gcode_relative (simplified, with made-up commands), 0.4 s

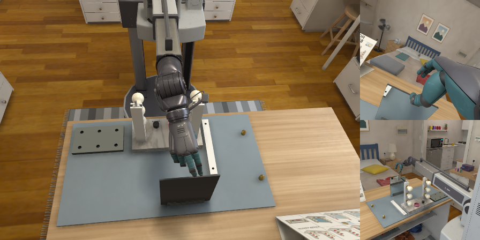R 893 91 315, 36 27 -89, 93 0 37, 52, tips 15 14 122, 24 81 123, 7 81 123, -8 32 78, -18 32 70. Base. Camera 1184 1 973, -56 7 -83, 5 100 5

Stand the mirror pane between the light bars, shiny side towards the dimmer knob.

G91 G1 X18.5 Y-5.3 Z-14.4 A-12.0 B15.8 C-0.9 S34.3
M100 (thumb) 0.0 7.2 0.0
M100 (index) 0.0 -4.7 0.0
M100 (middle) 0.0 -5.7 0.0
